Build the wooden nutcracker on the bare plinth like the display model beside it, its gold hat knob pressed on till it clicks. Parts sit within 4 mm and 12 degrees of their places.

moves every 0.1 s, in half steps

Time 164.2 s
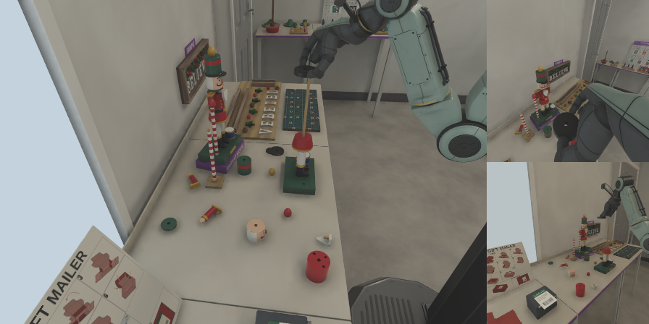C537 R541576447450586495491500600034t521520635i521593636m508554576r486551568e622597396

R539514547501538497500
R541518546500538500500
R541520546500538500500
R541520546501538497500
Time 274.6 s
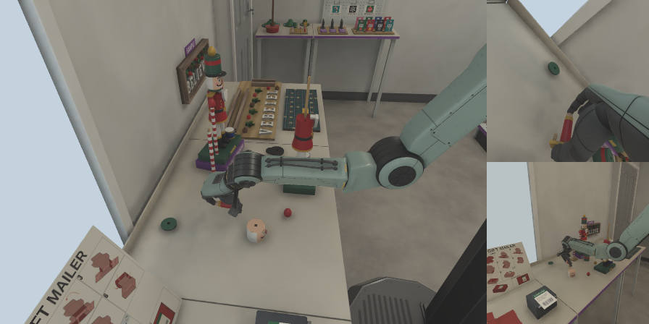C537 R480673420518593532409504541049t520509649i520599650m508554576r487552568e585611390

R509506500524474489500
R509508500525474491500
R509508500523474492500
R510508501524476494500
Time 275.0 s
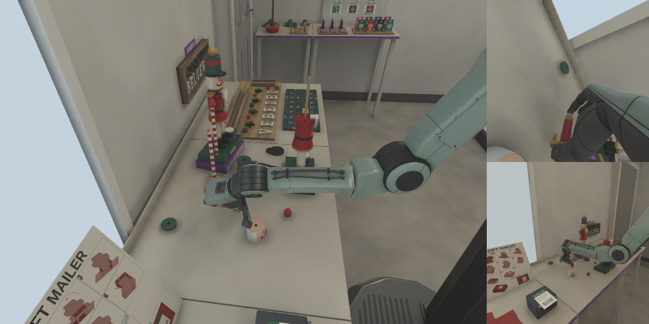C537 R482674421516584552403505523049t520509649i520599650m508554576r487552568e588613388

R511510503527476495500
R513512502527474495500
R514512504526474497500
R515512506526476497500
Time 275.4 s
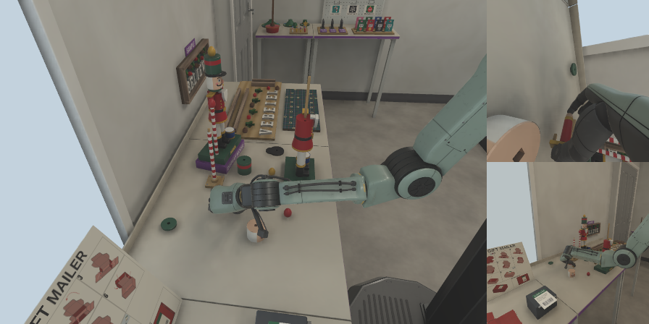C537 R485676423507571570400505505049t520509649i520599650m508554576r487552568e595616387

R512510505523480496500
R506508503518486499500
R505506502513490499500
R503504501509494500500
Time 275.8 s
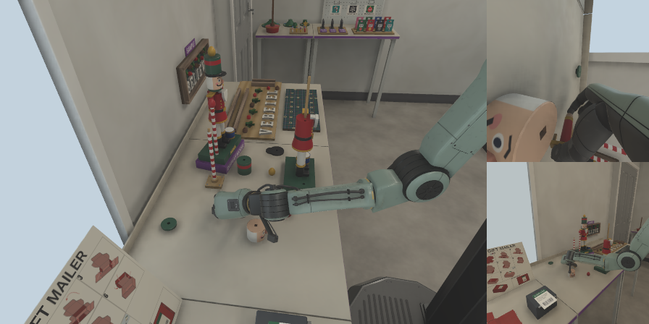C537 R486677424501561579400507495049t520509649i520599650m508554576r487552568e599618386

hold
hold
hold
R500506500497502499500
R500512500496504497500
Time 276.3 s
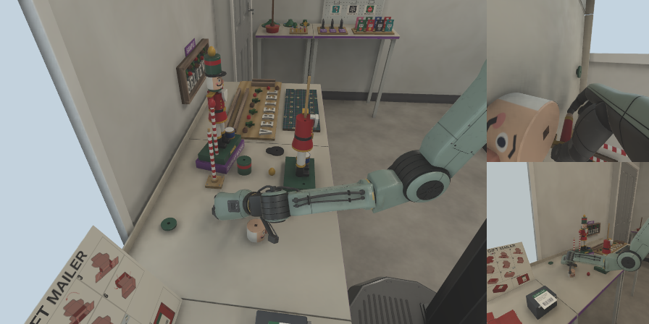C537 R486678424501561579400507496049t520509649i520599650m508554576r487552568e599618386

R497514499496504497500
R497512499496502497500
hold
hold
